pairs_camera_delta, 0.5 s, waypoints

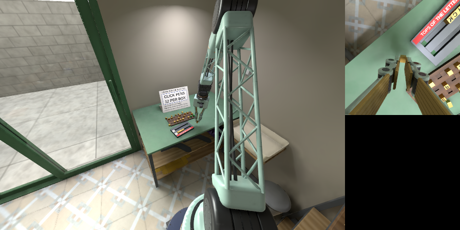R 237 40 1078, 0 77 64, -94 -22 26, 13. Base. Camera 804, 0 -77 -64

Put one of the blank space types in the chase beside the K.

position x=-102 y=+37 z=-39 rotation rx=-0.4 ry=+23.4 rz=+19.8 grip=-13 | base forward=+0 left=+0 turn_left=+0.0
